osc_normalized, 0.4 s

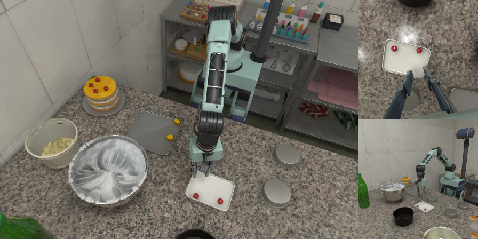R 635 67 963, -1 0 -100, 48 -88 0, 33. Base. Camera 1096 137 1784, -61 -22 -76, -37 93 3

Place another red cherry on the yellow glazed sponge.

[0.190, 0.464, -0.105, 0.001, 0.001, 0.135, 0.52, 0.000, 0.000, 0.000]
